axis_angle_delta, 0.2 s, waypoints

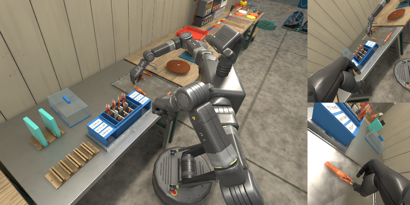R 478 -325 912, 13 -11 -99, 64 76 0, 9, tips 15 29 124, 16 62 125, 6 43 74, -10 40 65, -21 39 59. L 260 301 1237, 0 0 -100, -65 76 0, 9, tips 15 -30 124, 16 -65 126, 6 -43 74, -10 -40 66, -21 -40 59. Base. Camera 300 783 1753, 2 -73 -68, -99 -9 7

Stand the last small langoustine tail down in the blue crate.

right position: 0.3 -0.3 0.3; rotation: 0.62 0.78 0.00 8.7; gripper: 0.0; thumb: 0.0 0.9 -0.2; index: 0.1 -1.0 -0.2; middle: 0.0 0.0 -0.2; ring: 0.0 0.0 -0.2; little: 0.0 0.0 -0.1
left position: 0.0 0.0 0.0; gripper: 0.9; thumb: 0.0 0.0 0.0; index: 0.1 0.0 0.0; middle: 0.0 0.0 0.0; ring: 0.0 -0.1 0.0; little: 0.0 0.0 -0.1
